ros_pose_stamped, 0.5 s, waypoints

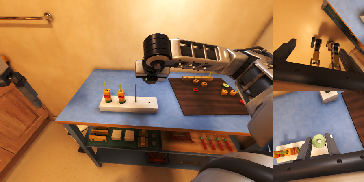R 434 -258 996, 53 -31 -79, -50 -87 0, 34. L 397 169 1054, 0 0 -100, 0 -100 0, 110. Camera 116 -38 1255, 68 -34 -65, -44 -90 0
right_pose: {position: {x: 0.4344, y: -0.2580, z: 0.9964}, orientation: {x: 0.914, y: -0.242, z: 0.313, w: 0.084}}
right_gripper: {position: 0.0345}
left_pose: {position: {x: 0.3973, y: 0.1692, z: 1.0537}, orientation: {x: -1.000, y: 0.000, z: 0.000, w: 0.000}}
left_gripper: {position: 0.1100}

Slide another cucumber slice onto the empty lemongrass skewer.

right_pose: {position: {x: 0.4572, y: -0.2036, z: 0.9992}, orientation: {x: 0.916, y: -0.237, z: 0.314, w: 0.080}}
right_gripper: {position: 0.0339}
left_pose: {position: {x: 0.3972, y: 0.1693, z: 1.0536}, orientation: {x: -1.000, y: 0.000, z: 0.000, w: 0.000}}
